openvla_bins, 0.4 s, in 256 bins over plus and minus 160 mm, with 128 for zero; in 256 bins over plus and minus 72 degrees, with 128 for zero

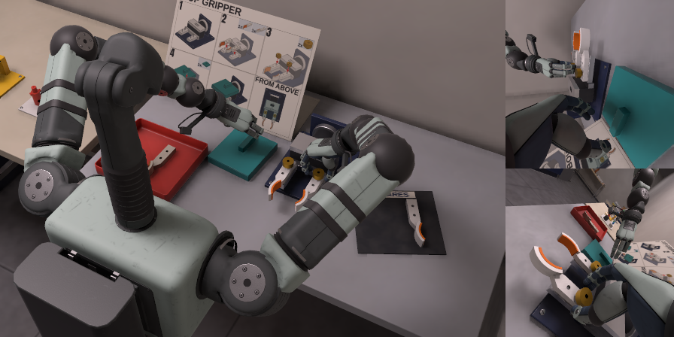R 154 11 1481, 1 69 73, -83 -40 39, 37, tips 13 14 104, 20 64 105, 5 64 106, -8 34 55. L -16 -99 1580, 28 18 94, -88 -35 33, 47, tips 13 -9 104, 20 -69 105, 6 -69 105, -9 -34 55. Base. Camera 1173, -1 -68 -73

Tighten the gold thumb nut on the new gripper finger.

129 127 128 128 116 116 117 128 128 128 128 128 128 128 128 128 128 128 128 128 128 128 128 128 128 149 128 128 128 128 128 128 128 128 128 128 128 128 128 128 128
